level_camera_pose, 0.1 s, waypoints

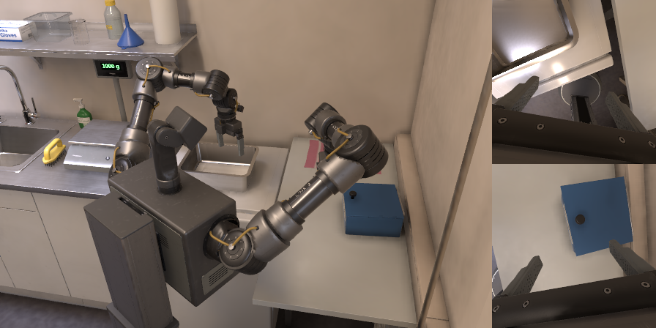R 289 830 1195, 27 93 25, 96 -24 -13, 110. L -92 842 1437, 5 100 -5, 67 -7 -74, 110. Base. Camera 1055, -2 54 84, 100 4 0
R572707549527593525596476487110 L477710609505600495567493426110 B500500500

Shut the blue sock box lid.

done
